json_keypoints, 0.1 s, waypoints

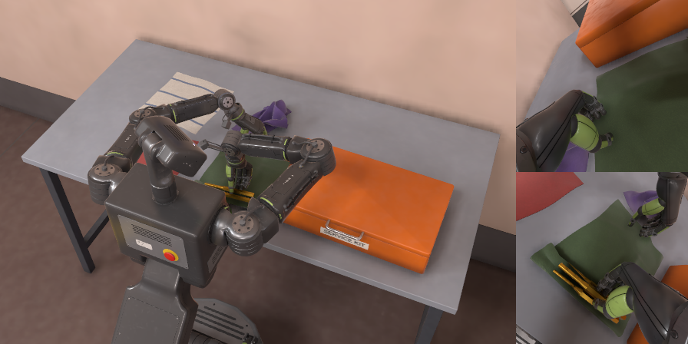R 363 -13 41, -45 -9 -89, 87 16 -46, 10, tips 16 34 125, 22 60 127, 5 58 125, -13 56 121, -27 53 109. L 592 20 17, -7 2 -100, -34 94 5, 36, tips 15 -21 125, 21 -72 125, 4 -72 125, -12 -72 121, -28 -75 109. Base. Camera -780 -661 1562, 61 29 -74, 41 -91 -2
{"right": {"points": [417.6, -2.8, 147.7, 349.7, -15.6, 48.3, 376.2, -10.7, 34.3], "thumb": [16.2, 33.6, 124.6], "index": [21.9, 59.6, 126.7], "middle": [4.5, 58.3, 125.2], "ring": [-12.7, 56.0, 121.3], "little": [-27.3, 52.7, 109.4]}, "left": {"points": [600.2, 16.9, 136.6, 582.6, 45.9, 18.2, 601.4, -6.3, 15.6], "thumb": [15.2, -21.4, 124.6], "index": [21.2, -72.1, 125.3], "middle": [3.8, -71.8, 125.4], "ring": [-12.2, -72.2, 121.3], "little": [-28.1, -74.8, 109.0]}, "base": [0.0, 0.0, 0.000]}

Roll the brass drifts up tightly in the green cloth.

{"right": {"points": [417.9, -2.8, 148.4, 345.5, -16.4, 51.5, 381.1, -9.8, 32.6], "thumb": [14.8, 28.0, 124.4], "index": [21.0, 65.1, 125.7], "middle": [4.4, 65.2, 125.6], "ring": [-12.5, 64.9, 121.2], "little": [-27.5, 66.2, 109.4]}, "left": {"points": [600.8, 17.1, 135.4, 582.5, 46.6, 17.0, 602.5, -6.4, 14.3], "thumb": [15.1, -21.0, 124.2], "index": [21.2, -72.3, 125.1], "middle": [3.7, -72.4, 125.9], "ring": [-12.2, -72.3, 121.2], "little": [-28.3, -73.9, 109.3]}}
